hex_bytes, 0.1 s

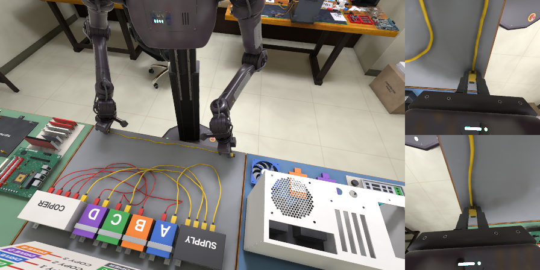R -483 772 571, -38 92 8, -21 0 -98, 17. L 132 773 439, 29 96 -6, 21 0 98, 17. Base. Camera 1540, 1 82 58, 100 -1 0

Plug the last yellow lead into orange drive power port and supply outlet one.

7D980D791800800800FFF7D47F378D800800800FFF800800800
